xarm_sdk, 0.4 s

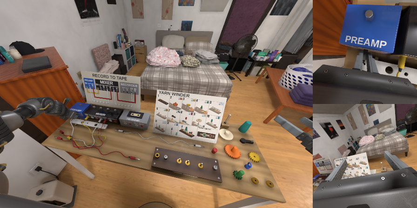R 449 -418 1148, 96 26 -7, 24 -95 -18, 110. L 600 712 826, 47 22 -85, -6 -96 -28, 13. Base. Camera 139 13 1438, 74 11 -66, 15 -99 0
right.set_servo_cartesian([448.9, -417.6, 1148.2, -112.0, -78.9, -53.3])
right.set_gripper_position(850)
left.set_servo_cartesian([599.8, 711.8, 825.5, -162.0, -26.2, -11.9])
left.set_gripper_position(97)
base.move(0.0, 0.0, 0.0)

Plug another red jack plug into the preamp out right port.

right.set_servo_cartesian([450.0, -417.1, 1147.9, -111.6, -78.9, -53.6])
left.set_servo_cartesian([599.5, 711.9, 825.3, -161.9, -26.5, -12.0])
left.set_gripper_position(213)
base.move(0.2, 0.0, -0.1)
